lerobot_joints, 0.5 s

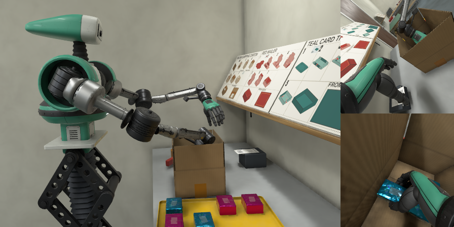R joints 60 12 -81 55 94 -72 -46, 422 10 43, -36 -23 -91, -2 97 -23, 52, tips 15 12 125, 21 79 125, 4 79 125, -13 79 121, -27 78 109. L joints 56 38 -34 59 94 -80 -82, 593 256 231, 21 -15 -97, -12 98 -18, 96, tips 15 12 123, 21 -106 124, 4 -107 125, -13 -107 122, -28 -104 102. Torso joints 366. Base. Camera 342 -1196 503, 2 99 -14, 100 -3 -6
{"right_j1.pos": 59.6, "right_j2.pos": 11.6, "right_j3.pos": -80.6, "right_j4.pos": 55.4, "right_j5.pos": 93.9, "right_j6.pos": -72.4, "right_j7.pos": -46.2, "right_grip.pos": 54, "right_thumb_x.pos": 14.8, "right_thumb_y.pos": 11.9, "right_thumb_z.pos": 124.5, "right_index_x.pos": 20.9, "right_index_y.pos": 79.0, "right_index_z.pos": 125.4, "right_middle_x.pos": 3.7, "right_middle_y.pos": 79.3, "right_middle_z.pos": 125.4, "right_ring_x.pos": -12.5, "right_ring_y.pos": 79.0, "right_ring_z.pos": 121.1, "right_little_x.pos": -27.1, "right_little_y.pos": 78.1, "right_little_z.pos": 109.4, "left_j1.pos": 55.6, "left_j2.pos": 38.0, "left_j3.pos": -34.0, "left_j4.pos": 59.1, "left_j5.pos": 94.2, "left_j6.pos": -80.2, "left_j7.pos": -82.1, "left_grip.pos": 100, "left_thumb_x.pos": 15.0, "left_thumb_y.pos": 12.4, "left_thumb_z.pos": 122.9, "left_index_x.pos": 21.3, "left_index_y.pos": -106.3, "left_index_z.pos": 123.9, "left_middle_x.pos": 4.0, "left_middle_y.pos": -106.6, "left_middle_z.pos": 125.0, "left_ring_x.pos": -12.7, "left_ring_y.pos": -106.7, "left_ring_z.pos": 121.6, "left_little_x.pos": -28.4, "left_little_y.pos": -104.3, "left_little_z.pos": 101.7, "t1.pos": 366.2, "forward.pos": 0.0, "left.pos": 0.0, "turn_left.pos": 0.0}

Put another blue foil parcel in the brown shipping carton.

{"right_j1.pos": 59.4, "right_j2.pos": 11.3, "right_j3.pos": -80.6, "right_j4.pos": 54.7, "right_j5.pos": 93.9, "right_j6.pos": -72.3, "right_j7.pos": -46.7, "right_grip.pos": 57, "right_thumb_x.pos": 14.8, "right_thumb_y.pos": 10.6, "right_thumb_z.pos": 124.5, "right_index_x.pos": 20.9, "right_index_y.pos": 79.9, "right_index_z.pos": 125.3, "right_middle_x.pos": 3.7, "right_middle_y.pos": 80.3, "right_middle_z.pos": 125.3, "right_ring_x.pos": -12.5, "right_ring_y.pos": 81.1, "right_ring_z.pos": 121.2, "right_little_x.pos": -27.1, "right_little_y.pos": 80.1, "right_little_z.pos": 109.4, "left_j1.pos": 55.6, "left_j2.pos": 38.0, "left_j3.pos": -34.1, "left_j4.pos": 59.1, "left_j5.pos": 94.2, "left_j6.pos": -80.2, "left_j7.pos": -82.1, "left_grip.pos": 100, "left_thumb_x.pos": 15.1, "left_thumb_y.pos": 11.9, "left_thumb_z.pos": 122.9, "left_index_x.pos": 21.3, "left_index_y.pos": -106.2, "left_index_z.pos": 124.0, "left_middle_x.pos": 4.4, "left_middle_y.pos": -106.9, "left_middle_z.pos": 125.1, "left_ring_x.pos": -12.7, "left_ring_y.pos": -106.8, "left_ring_z.pos": 121.5, "left_little_x.pos": -28.6, "left_little_y.pos": -105.2, "left_little_z.pos": 101.6, "t1.pos": 366.2, "forward.pos": -0.1, "left.pos": 0.1, "turn_left.pos": 0.0}
